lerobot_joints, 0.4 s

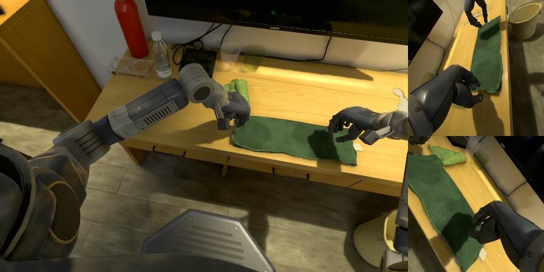R joints 68 37 -56 94 51 -81 -30, 492 -323 561, 0 -1 -100, 89 46 0, 15, tips 15 32 124, 21 62 125, 4 62 125, -13 62 122, -28 64 109. L joints 30 48 -75 95 51 -68 -4, 468 -8 559, 0 0 -100, -53 85 0, 17, tips 15 -30 125, 21 -63 125, 4 -63 125, -13 -63 122, -28 -65 110. Torso joints 260. Camera 98 12 1104, 49 10 -87, 20 -98 0
{"right_j1.pos": 68.4, "right_j2.pos": 37.1, "right_j3.pos": -55.7, "right_j4.pos": 94.2, "right_j5.pos": 51.4, "right_j6.pos": -81.2, "right_j7.pos": -29.7, "right_grip.pos": 16, "right_thumb_x.pos": 15.3, "right_thumb_y.pos": 32.0, "right_thumb_z.pos": 124.3, "right_index_x.pos": 21.0, "right_index_y.pos": 62.5, "right_index_z.pos": 125.3, "right_middle_x.pos": 4.2, "right_middle_y.pos": 62.4, "right_middle_z.pos": 125.1, "right_ring_x.pos": -12.5, "right_ring_y.pos": 62.4, "right_ring_z.pos": 121.7, "right_little_x.pos": -27.9, "right_little_y.pos": 64.5, "right_little_z.pos": 109.5, "left_j1.pos": 29.9, "left_j2.pos": 48.4, "left_j3.pos": -74.9, "left_j4.pos": 95.3, "left_j5.pos": 50.8, "left_j6.pos": -67.9, "left_j7.pos": -4.4, "left_grip.pos": 18, "left_thumb_x.pos": 15.1, "left_thumb_y.pos": -30.3, "left_thumb_z.pos": 124.7, "left_index_x.pos": 20.9, "left_index_y.pos": -62.8, "left_index_z.pos": 125.3, "left_middle_x.pos": 4.1, "left_middle_y.pos": -62.6, "left_middle_z.pos": 125.4, "left_ring_x.pos": -12.5, "left_ring_y.pos": -63.5, "left_ring_z.pos": 121.9, "left_little_x.pos": -28.0, "left_little_y.pos": -65.5, "left_little_z.pos": 109.6, "t1.pos": 259.9}

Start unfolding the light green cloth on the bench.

{"right_j1.pos": 50.6, "right_j2.pos": 46.5, "right_j3.pos": -54.6, "right_j4.pos": 83.5, "right_j5.pos": 59.3, "right_j6.pos": -78.7, "right_j7.pos": -33.8, "right_grip.pos": 24, "right_thumb_x.pos": 15.3, "right_thumb_y.pos": 27.1, "right_thumb_z.pos": 124.5, "right_index_x.pos": 21.0, "right_index_y.pos": 65.8, "right_index_z.pos": 125.5, "right_middle_x.pos": 4.2, "right_middle_y.pos": 65.4, "right_middle_z.pos": 125.1, "right_ring_x.pos": -12.5, "right_ring_y.pos": 66.4, "right_ring_z.pos": 121.7, "right_little_x.pos": -27.9, "right_little_y.pos": 68.6, "right_little_z.pos": 109.5, "left_j1.pos": 33.2, "left_j2.pos": 53.9, "left_j3.pos": -72.3, "left_j4.pos": 87.5, "left_j5.pos": 67.8, "left_j6.pos": -69.1, "left_j7.pos": -26.5, "left_grip.pos": 24, "left_thumb_x.pos": 15.1, "left_thumb_y.pos": -28.3, "left_thumb_z.pos": 124.7, "left_index_x.pos": 21.0, "left_index_y.pos": -65.8, "left_index_z.pos": 125.3, "left_middle_x.pos": 3.8, "left_middle_y.pos": -65.8, "left_middle_z.pos": 124.9, "left_ring_x.pos": -12.5, "left_ring_y.pos": -65.5, "left_ring_z.pos": 121.9, "left_little_x.pos": -28.0, "left_little_y.pos": -67.5, "left_little_z.pos": 109.6, "t1.pos": 259.9}
